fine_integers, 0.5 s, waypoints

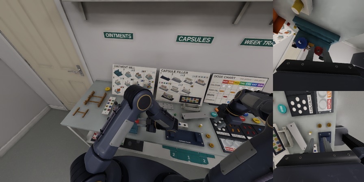R 412 -420 173, 0 1 -100, -100 0 0, 31. L 381 53 85, 17 86 -47, -94 0 -34, 28. Base. Camera 54 13 706, 71 13 -69, 18 -98 0
41241,-41973,17295,-22163,22214,142,3076,38116,5282,8538,-16440,13350,5936,2845,0,0,0

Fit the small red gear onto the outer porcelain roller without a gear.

41236,-41973,17297,-22167,22218,134,3076,38070,6635,8443,-16440,13354,5940,38,0,-3,-1
